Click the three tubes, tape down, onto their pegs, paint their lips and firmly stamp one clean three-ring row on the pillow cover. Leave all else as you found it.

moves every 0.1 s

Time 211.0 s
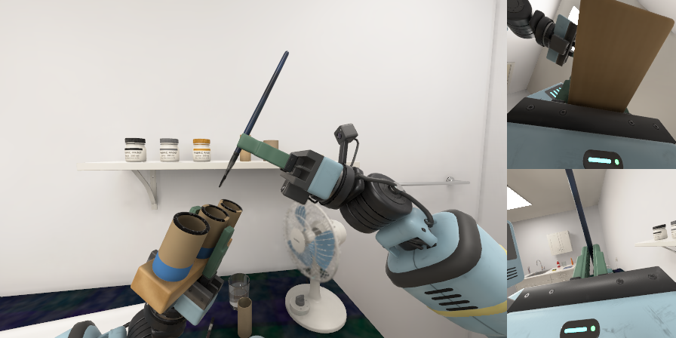C504 R495492321410457500500500600008e595565291 L485522320545411500415457530049e395584281 E500504

hold
R492511497500501502500
R486521496500501504500
R487520500500500504500
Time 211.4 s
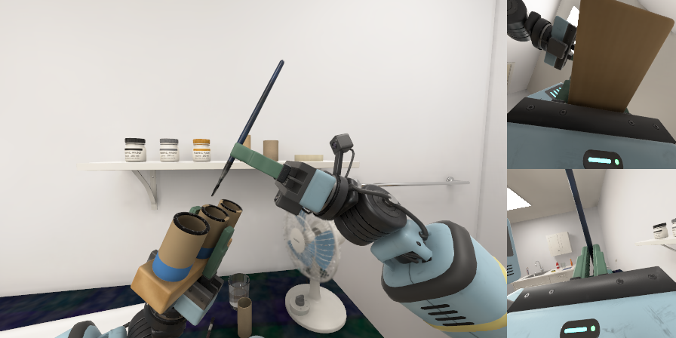C504 R492497320411454501501500600008e594570291 L485522320545411500415457529049e395584281 E500504

R493512504
R497506495
R499502487
R499501497
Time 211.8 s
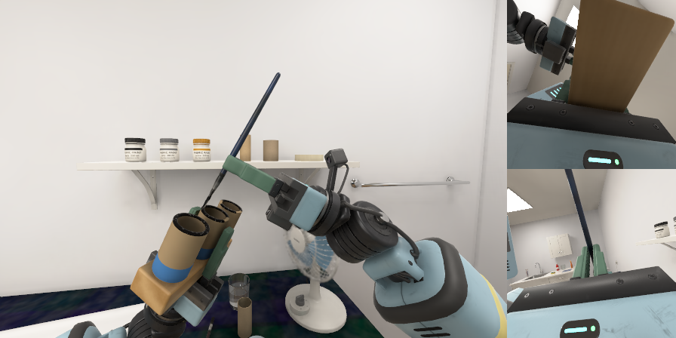C504 R490500319412453501501500600008e592573291 L485522320545411500415457529049e395584280 E500504

R499501512
R500501504
R500501489
R500500495
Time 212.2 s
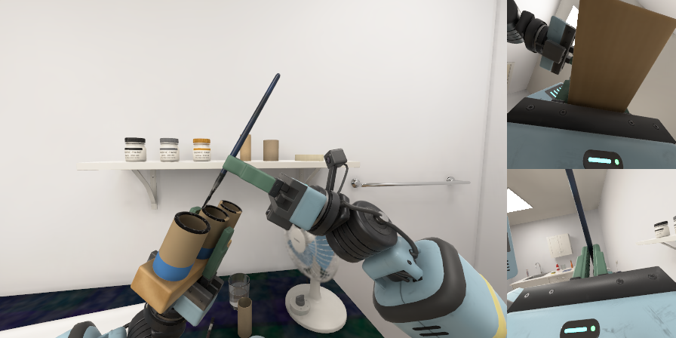C504 R490500319412453501501500600008e592574291 L485522320545411500415457529050e395584280 E500504

R500501511
R499501505
R499501490
R500500495
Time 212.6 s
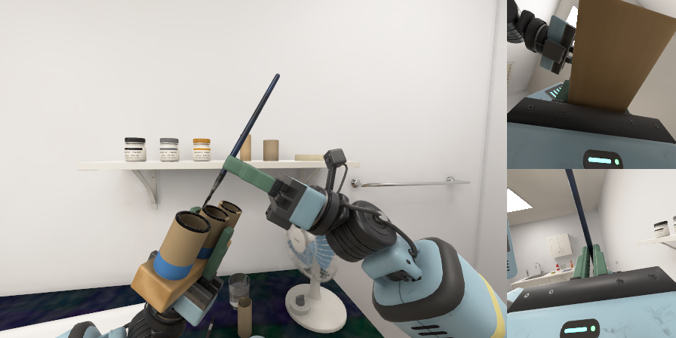C504 R490500319412453501501500600008e592574291 L485522320545411500415457529050e395584280 E500504

R500501510
R499501504
R499501490
R500501495
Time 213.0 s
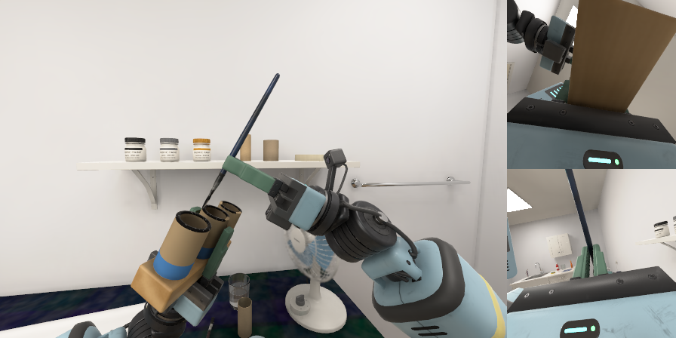C504 R490500319412453501501500600008e592574291 L485522320545411500415457529050e395584280 E500504

R500501510
R500501504
R499501490
R500500496500500499500
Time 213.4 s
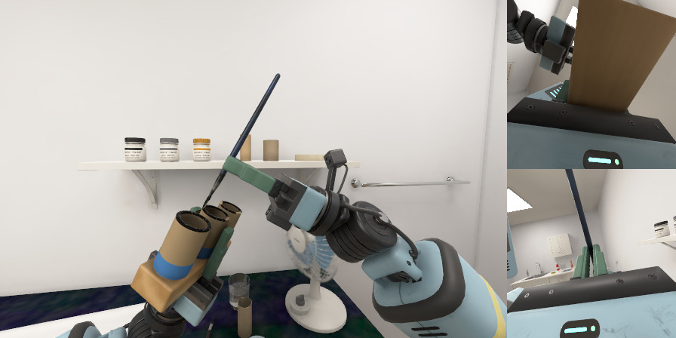C504 R490500319412453501501500600008e592574291 L485522320545411500415457529050e395584280 E500504

R500501510
R500502504
R501502490
R501501496
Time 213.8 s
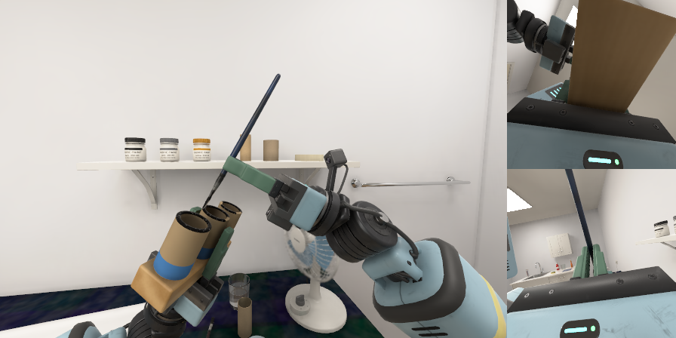C504 R490500319412453501501500600008e592574291 L485522320545411500415457529050e395584280 E500504

R501501510
R500501504
R500500489
R502494490
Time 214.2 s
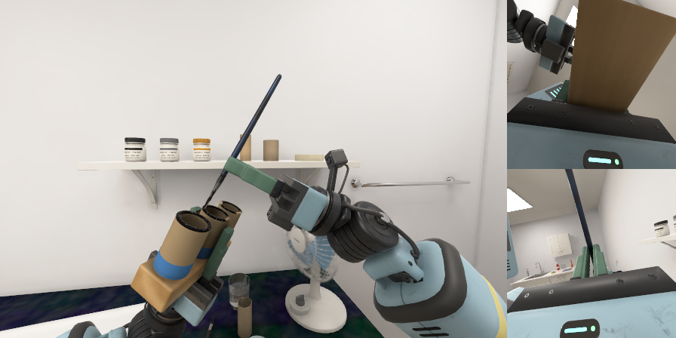C504 R490500319412453501501500600008e593574290 L485522320545411500415457529050e395584280 E500504

R507489503
R525490510
R540494509
R533497504
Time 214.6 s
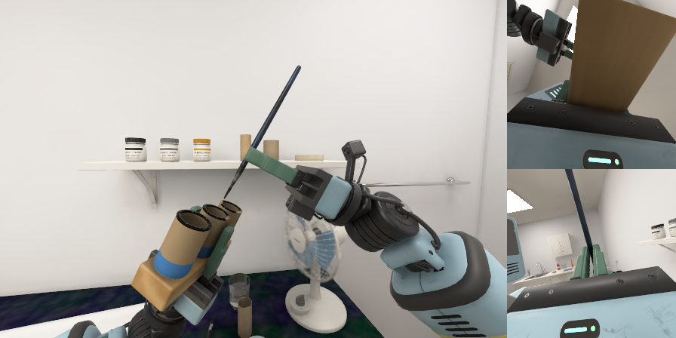C504 R500497321411454501501500600008e598573289 L485522320545411500415457530049e395584280 E500504

hold
hold
hold
hold
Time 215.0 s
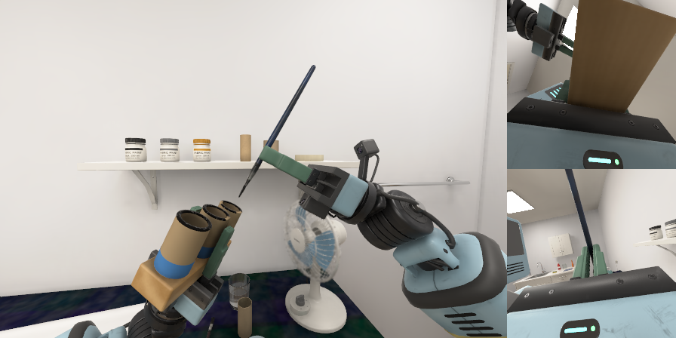C504 R503496321411453500500500600008e599573288 L485522320545411500415457530049e395584281 E500504

hold
R501500500
hold
hold
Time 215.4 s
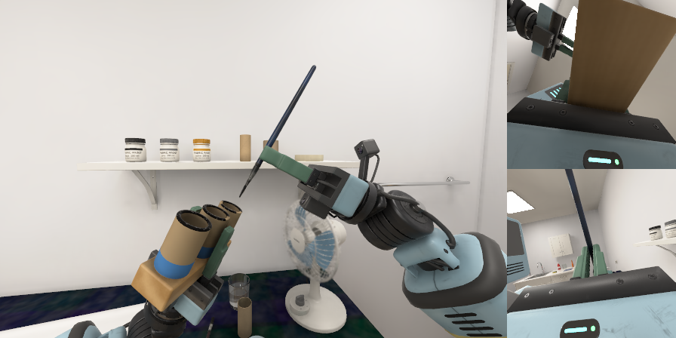C504 R503496321412453500500500600008e599573288 L485522320545411500415457529049e395584281 E500504

R500499500
hold
hold
R493513499
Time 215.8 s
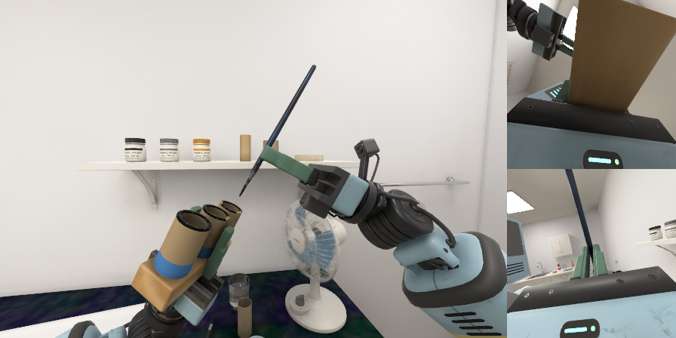C504 R503496321412453500500500600008e599573288 L485522320545411500415457529049e395584281 E500504

R486525499
R487523503500499500500
R492513505
R497506496
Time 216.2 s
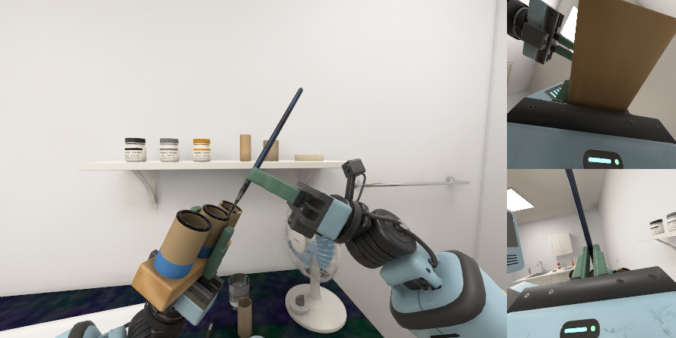C504 R499504322412453500500500600008e595579288 L485522320545411500415457529049e395584280 E500504

R499503487
R499502496
R498502511
R498502504
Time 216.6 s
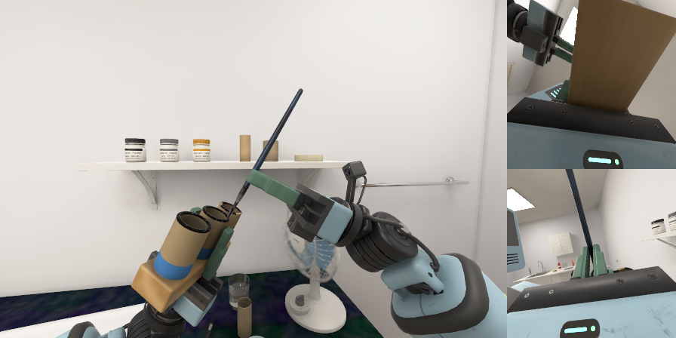C504 R498505322412453499499500600008e595580288 L484523321545411501415457529050e394584280 E500504

R499502489
R500501495
R499501510
R498502504
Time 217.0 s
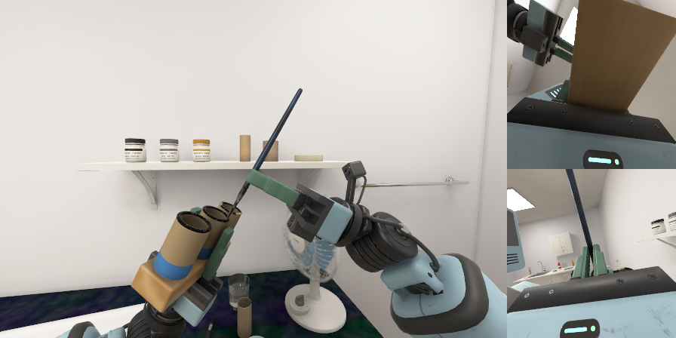C504 R498505322412453499499500600008e595580288 L484523321545411501415457529050e394584281 E500504

R499502490
R500501495
R499501509
R498502504
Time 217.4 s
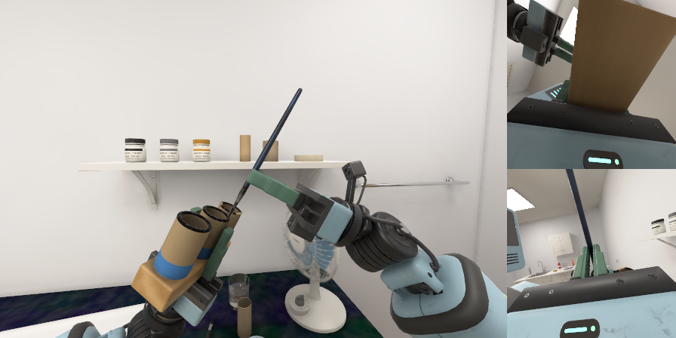C504 R498505322412453499499500600008e595580288 L484522321545411501415457529050e394584281 E500504

R499502490
R500502496e506496498
R499501510e498496502
R498502504e499499501
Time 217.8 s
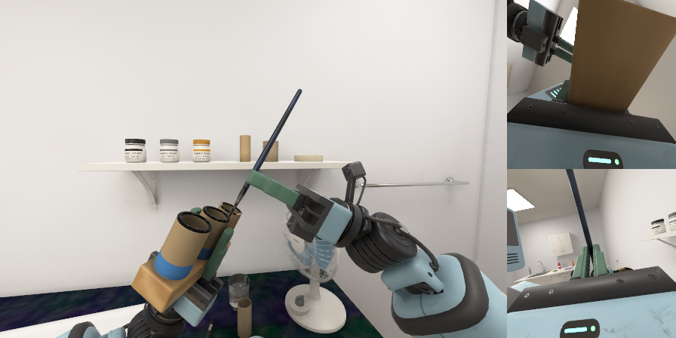C504 R498505322412453499499500600008e596579288 L484523321545411501415457529050e394584281 E500504

R498502490
R500501495
R499502509
R498502504
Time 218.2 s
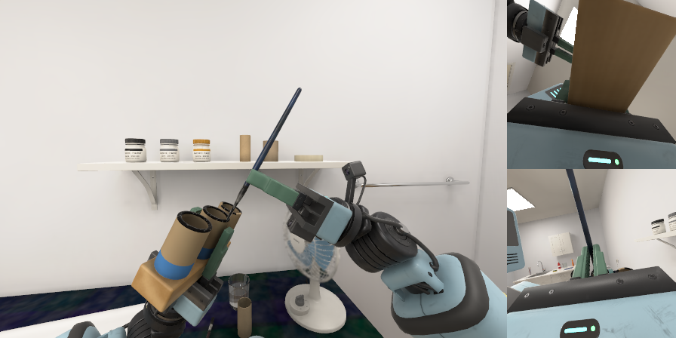C504 R498505322412453499499500600008e595579288 L484522321545411501415457529050e394584281 E500504

R497501490
R498501496
R499501509
R499502504
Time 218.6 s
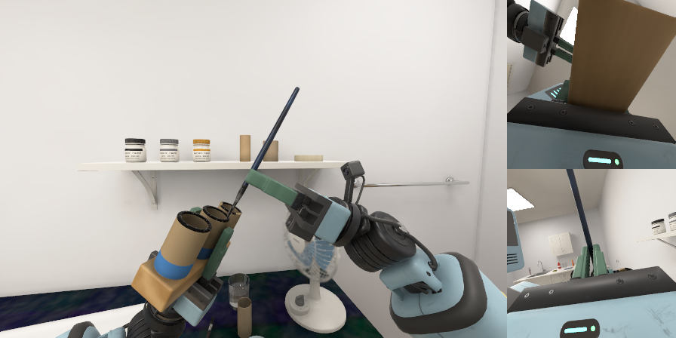C504 R498505322412453499499500600008e595579288 L484522321545411501415457529050e394584281 E500504

R499501489
R503496490
R507491504
R514487522
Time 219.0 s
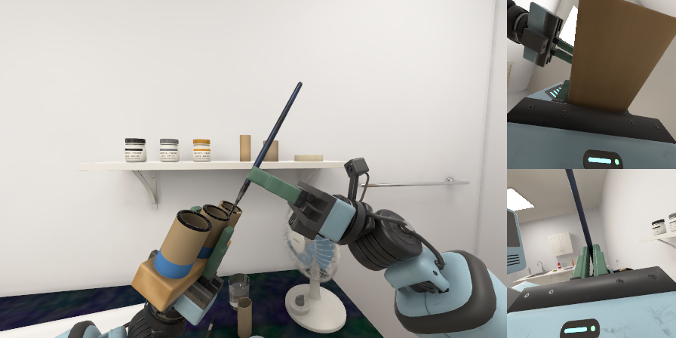C504 R499503321411454500500500600008e597578288 L485522320545411500415457529049e395584281 E500504

R517486532
R516490533
R512495528
R507498517
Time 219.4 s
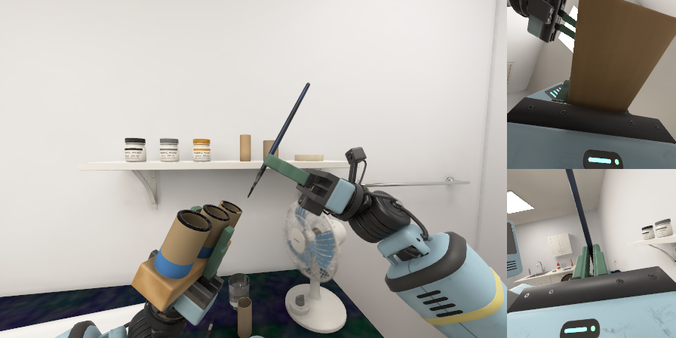C504 R506499334411454499499500600008e593575290 L485522320545411500415457529049e395584281 E500504

hold
hold
hold
hold
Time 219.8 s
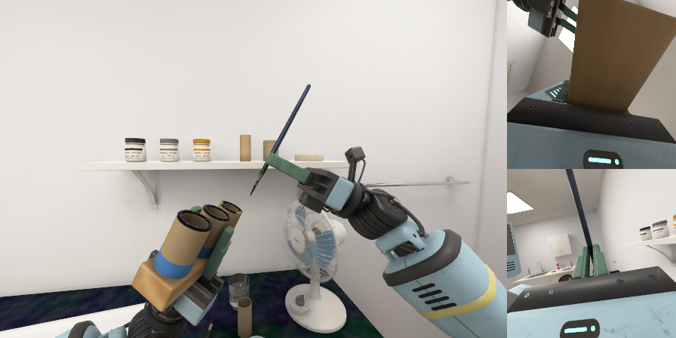C504 R506498335411453500500500600008e593574291 L485522320545411500415457530049e395584281 E500504

hold
hold
R499500500
hold
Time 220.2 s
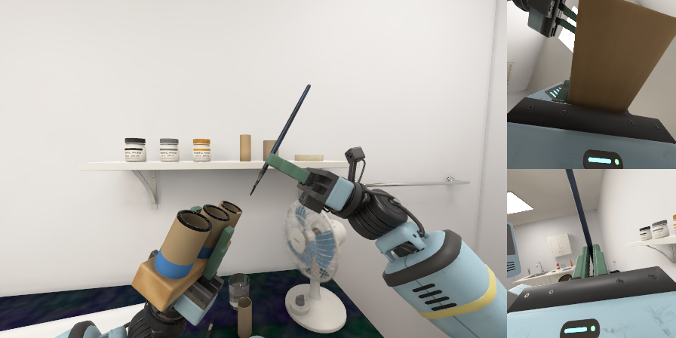C504 R506499335411454500500500600008e593574291 L485522320545411500415457529049e395584281 E500504

hold
hold
R495513499500500502500
R490524499500501503500
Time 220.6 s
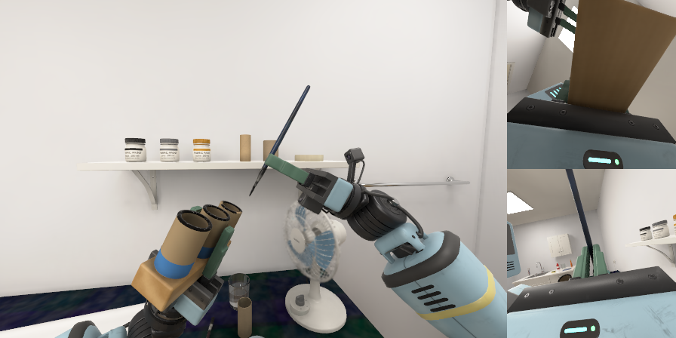C504 R505500335412453500500500600008e592576290 L485522320545411500415457529049e395584281 E500504

R490522503
R494512505500500501500
R497506495
R498503487
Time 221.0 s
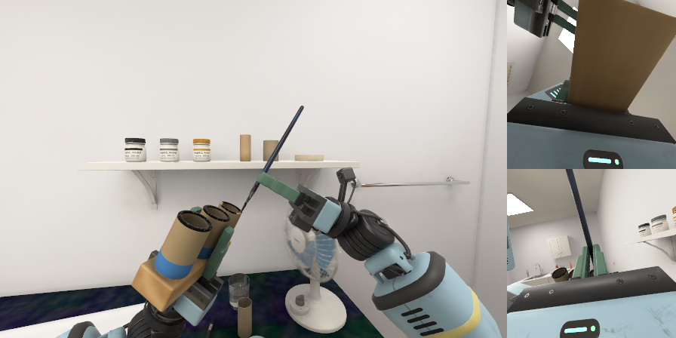C504 R503507335413450501501500600008e590582289 L485522320545411501415457530049e395584280 E500504

R498502497
R499502511
R499502503
R499501489
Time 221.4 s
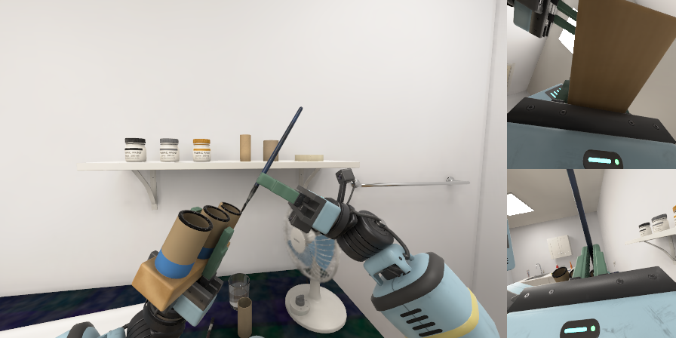C504 R503507335413450500500500600008e589583289 L485522320545411501415457529050e395584280 E500504

R499501495
R499501510
R498502504
R499502489
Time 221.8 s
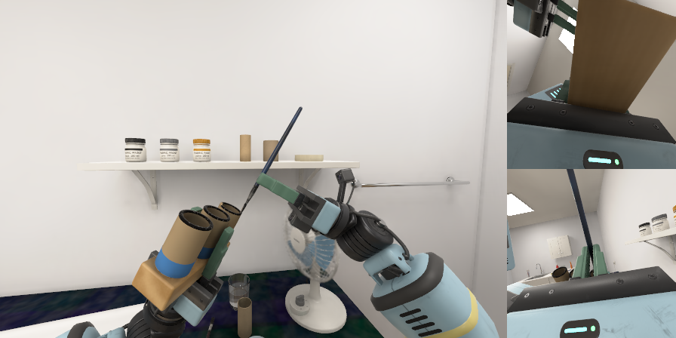C504 R502507336413450500500500600008e589583289 L485522320545411501415457529050e395584280 E500504

R499501495
R499501509
R498502503
R499502490
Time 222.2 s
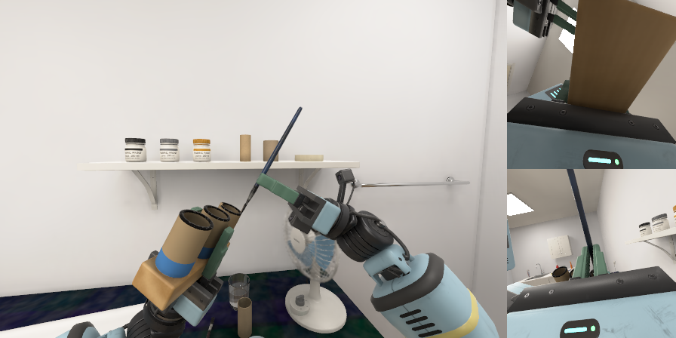C504 R502507336413450500500500600008e589583289 L485522320545411501415457529050e395584280 E500504

R499501495
R498501509
R498502503
R499501489e509501496
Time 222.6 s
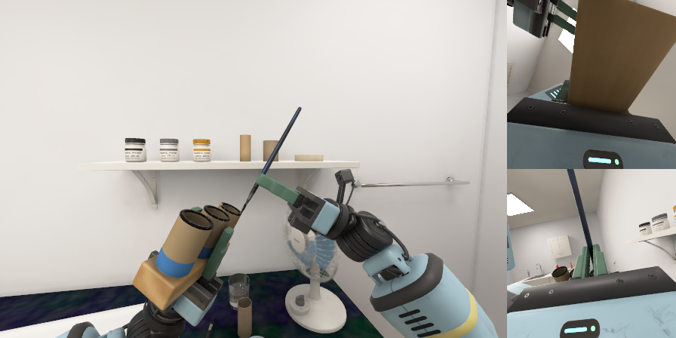C504 R502507336413450500500500600008e589583289 L485522320545411501415457529050e395584280 E500504

R499501495e505498499
R499501509
R498502504
R497500490
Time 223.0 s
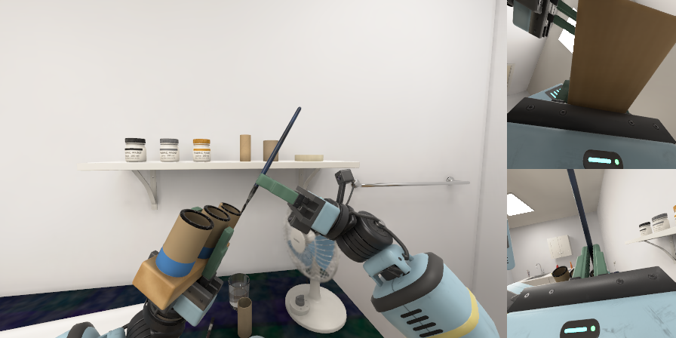C504 R502507336413451500500500600008e590582289 L485522320545411501415457529050e395584280 E500504

R498500495
R498501509
R498502503
R500501488
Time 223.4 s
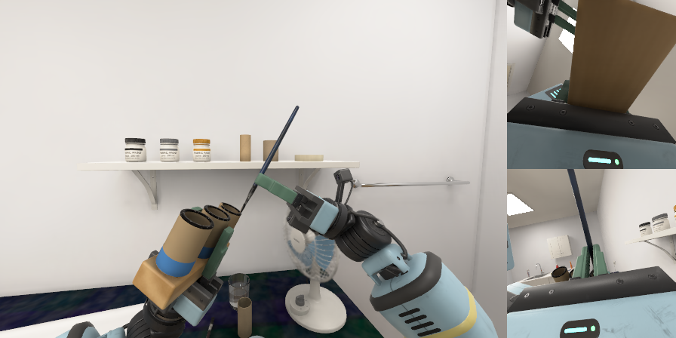C504 R502507336413451500500500600008e589582289 L485522320545411501415457529050e395584280 E500504

R504495489
R505487502
R494472507
R482463504
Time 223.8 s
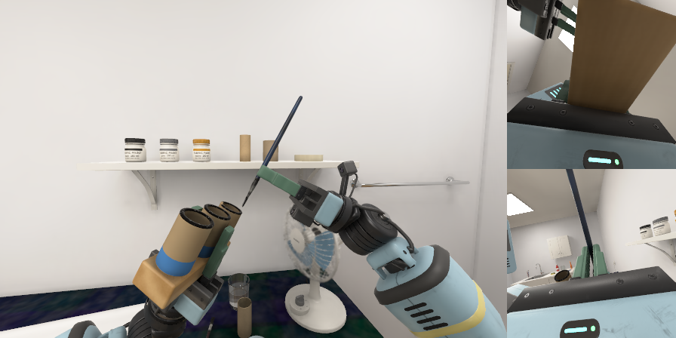C504 R502502335413451500500500600008e589578291 L485522320545411500415457529049e395584280 E500504

R485472500
hold
R501500500
hold
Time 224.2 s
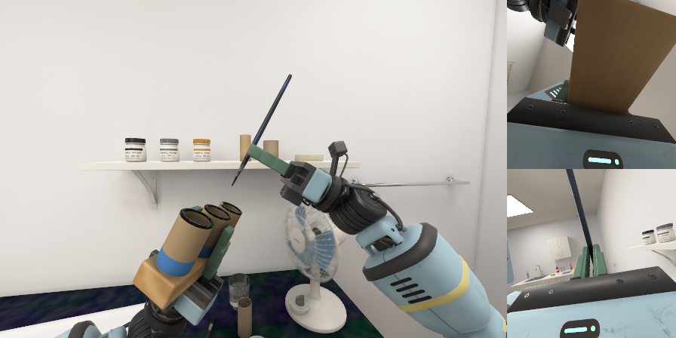C504 R498495335413451500500500600008e586572293 L485522320545411500415457529049e395584281 E500504

R499502500
R494512501500500502500
R489523502500500504500
R490522505500499504500
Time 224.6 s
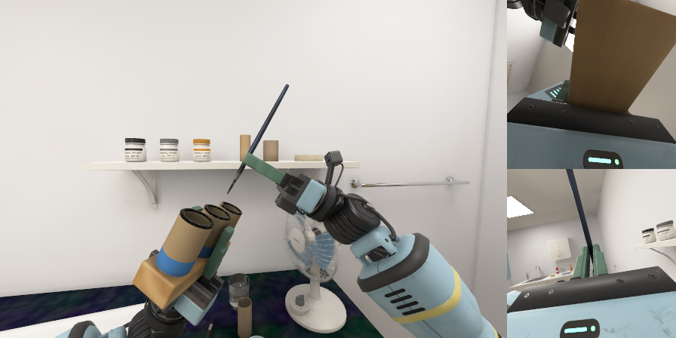C504 R496500335414448500500500600008e584578293 L485522320545411500415457529049e395584281 E500504

R493514506
R497506495
R499502486
R499501497
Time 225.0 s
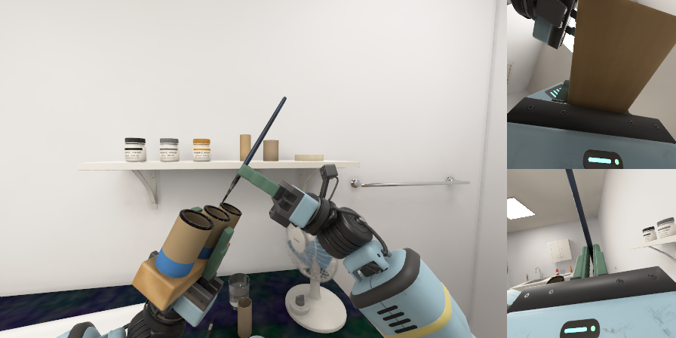C504 R494503334415447500500500600008e582582292 L485522320545411500415457529049e395584280 E500504

R499501511
R499502504
R499501489
R500501495
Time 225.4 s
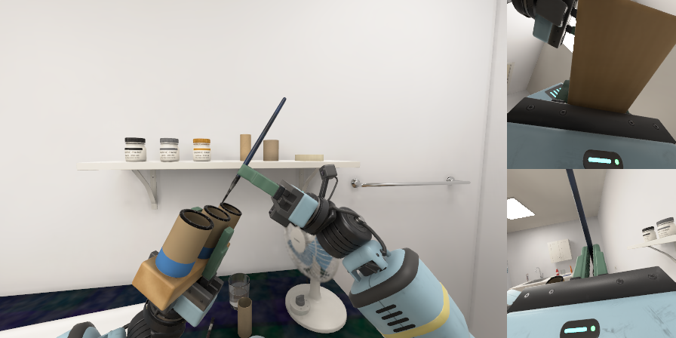C504 R494503335415447500500500600008e582582292 L485522320545411500415457530049e395584280 E500504

R499501509
R499502504
R499501489
R500501495
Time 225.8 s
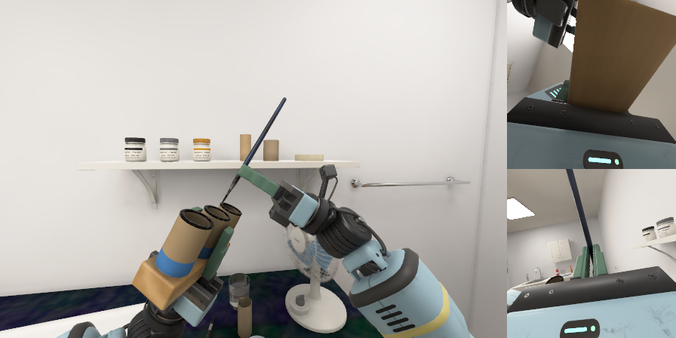C504 R494503335415447500500500600008e582582292 L485522320545411500415457530049e395584280 E500504

R499501509
R498502504
R499501489
R500501495
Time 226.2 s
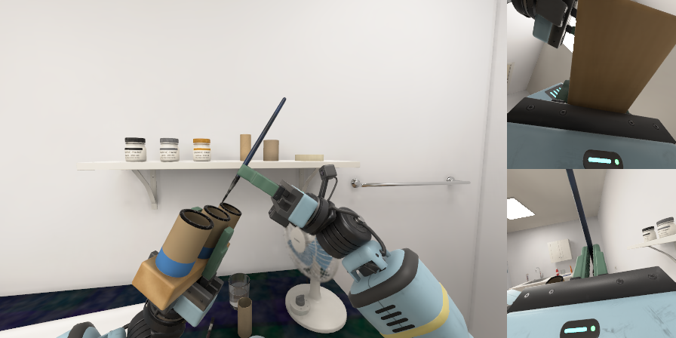C504 R494503335415447500500500600008e582582292 L485522320545411500415457530049e395584280 E500504

R499501509
R499502504
R499502490
R500501496
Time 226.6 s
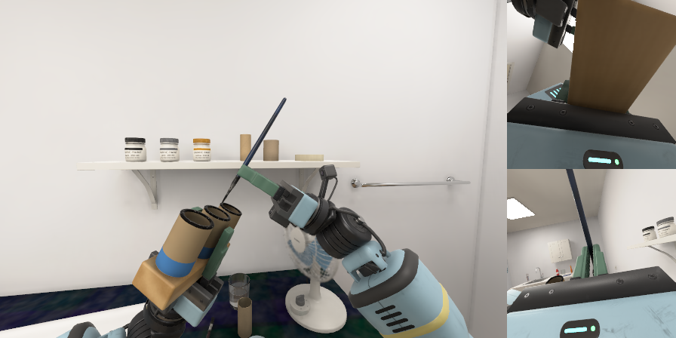C504 R494503335415447500500500600008e582582292 L485522320545411500415457530049e395584280 E500504

R499501509
R499502503
R500503489
R501502495
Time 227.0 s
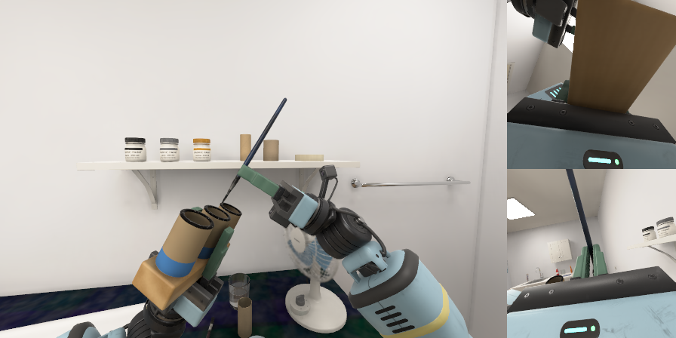C504 R494504335416446500500500600008e582582292 L485522320545411500415457530049e395584280 E500504

R500502509
R499502503
R499501488e512500497
R502495490
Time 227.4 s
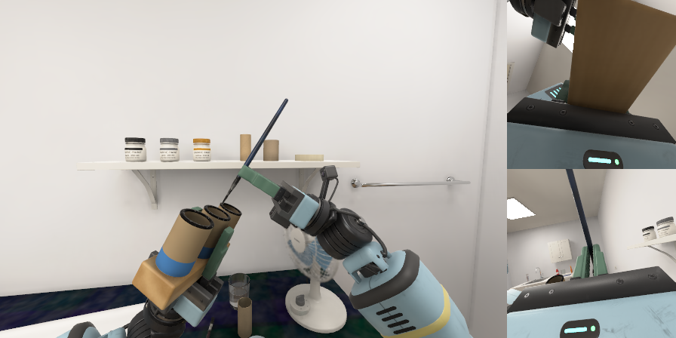C504 R494504334416446500500500600008e582582291 L485522320545411500415457530049e395584280 E500504

R504488501
R508480506
R510477501
R508484498500501500500
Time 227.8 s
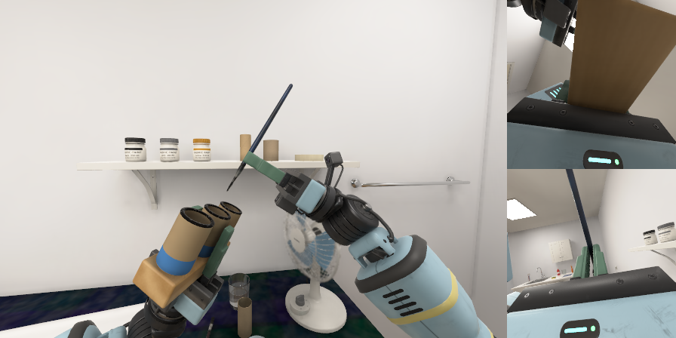C504 R497497335415447499499500600008e584576293 L485522320545411500415457530049e395584280 E500504

R504494498
hold
hold
R510503500500500494500 L500500500500500500510
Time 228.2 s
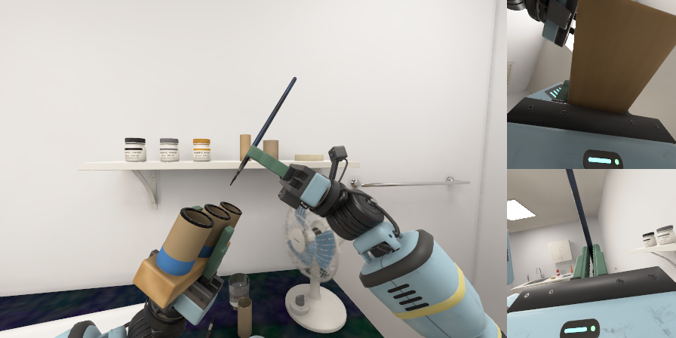C504 R498495335415447500500500600008e585575293 L485522320545411500415457530049e395584281 E500504

R521507500500500488500 L500499500500500500504
R530509500500500484500 L501499499
R533511500500500482500
R534511499500500481500
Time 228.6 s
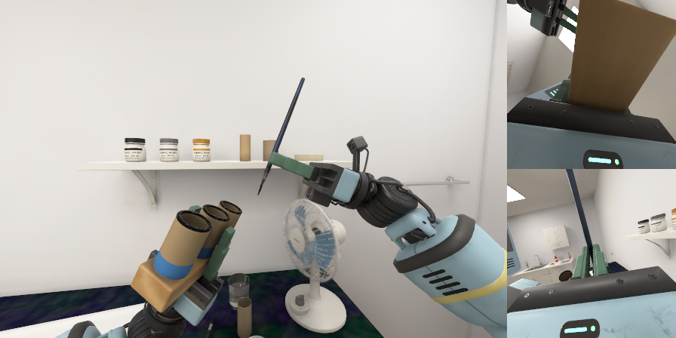C504 R509499335406466500500500600008e599566289 L485522320545411500415457530053e395584280 E500504

R535511499500500480500 L500499500
R536511500500499480500
R536511500500499480500
R536512500500500480500
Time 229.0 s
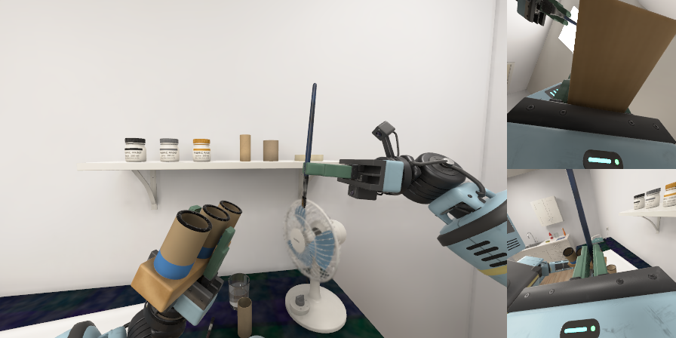C504 R525504335400495500500500600008e609556284 L485522320545411500415457530053e395584281 E500504

R535511500500500481500
R532510500500500483500
R526508500500500486500
R515504500500500492500
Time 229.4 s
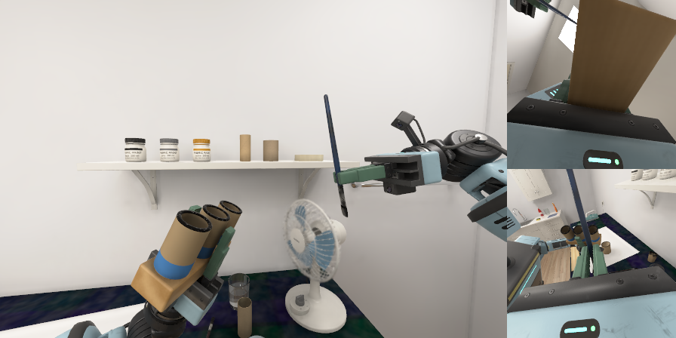C504 R538508335402519500500500600008e613547280 L485522320545411500415457530053e395584281 E500504

hold
hold
R499500500
hold
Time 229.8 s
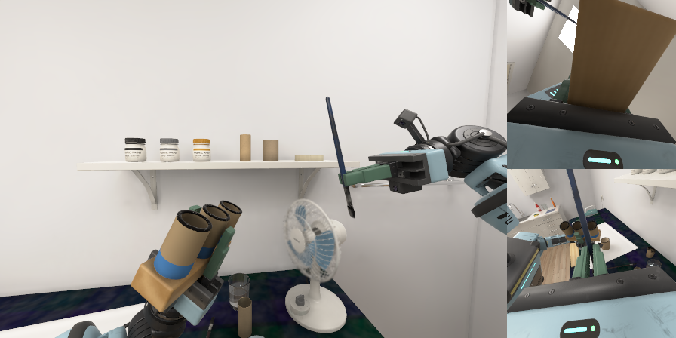C504 R540508335402522500500500600008e613547280 L485522320545411500415457530053e395584280 E500504

hold
E505508
E521531
E543565
